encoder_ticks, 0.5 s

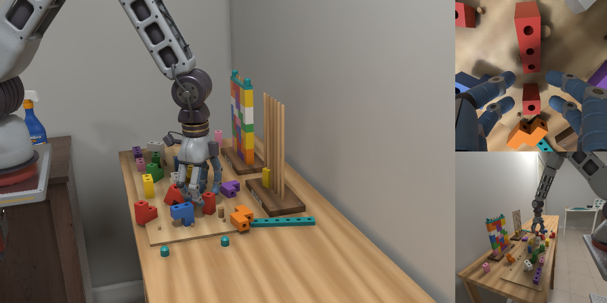R joints 24 34 118 3 26 -71, 708 -189 893, 2 1 -100, 71 71 3, 36, tips 18 -26 147, 18 26 146, -18 31 147, -18 -31 147. Torso joints 453. Camera 498 -1220 1386, 24 91 -35, 96 -27 -4
2316,2439,3395,2082,2347,1238,36,18,-26,147,18,26,146,-18,31,147,-18,-31,147,453

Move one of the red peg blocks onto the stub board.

2282,2426,3364,2096,2362,1171,24,18,-18,147,18,20,146,-18,19,147,-18,-19,147,453
